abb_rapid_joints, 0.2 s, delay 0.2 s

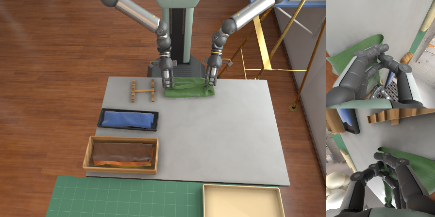R joints 108 18 -123 109 -49 -38 -7, 638 -37 831, 72 11 -69, -69 0 -72, 0, tips 0 -2 143, 23 -5 143, 0 12 150, -23 -8 143. L joints 104 53 -120 121 -37 -39 -40, 616 194 833, 72 -14 -68, 69 -1 72, 0, tips 0 3 143, 23 8 143, 0 -10 150, -23 7 143. Torso joints 605. Base. Camera 1456 16 1870, -54 -6 -84, -5 100 -4
T_ROB_R: MoveAbsJ [107.9,17.8,-123.0,108.7,-48.9,-37.9,-7.4], vmax, fine, tool0;
T_ROB_R: g_MoveTo 0.0;
T_ROB_R: Set_thumb [0.0,-1.6,143.2];
T_ROB_R: Set_index [23.0,-4.7,142.7];
T_ROB_R: Set_middle [0.0,12.3,149.8];
T_ROB_R: Set_ring [-23.0,-7.6,143.0];
T_ROB_L: MoveAbsJ [103.8,52.6,-120.1,121.3,-36.7,-39.0,-40.5], vmax, fine, tool0;
T_ROB_L: g_MoveTo 0.0;
T_ROB_L: Set_thumb [0.0,2.7,142.6];
T_ROB_L: Set_index [23.0,7.6,142.8];
T_ROB_L: Set_middle [0.0,-9.7,149.9];
T_ROB_L: Set_ring [-23.0,7.2,142.7];
Set_torso [604.6];
Set_base [0.0,0.0,0.0];

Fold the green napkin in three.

T_ROB_R: MoveAbsJ [107.2,16.9,-123.2,110.2,-50.7,-40.9,-4.8], vmax, fine, tool0;
T_ROB_R: Set_thumb [0.0,10.3,136.2];
T_ROB_R: Set_index [23.0,-5.0,142.5];
T_ROB_R: Set_middle [0.0,-5.3,142.5];
T_ROB_R: Set_ring [-23.0,-7.1,143.0];
T_ROB_L: MoveAbsJ [102.2,52.9,-121.0,122.6,-34.2,-42.9,-42.1], vmax, fine, tool0;
T_ROB_L: Set_thumb [0.0,-8.3,137.1];
T_ROB_L: Set_index [23.0,7.9,142.6];
T_ROB_L: Set_middle [0.0,7.7,142.5];
T_ROB_L: Set_ring [-23.0,7.1,142.8];
Set_base [0.0,-0.1,0.0];
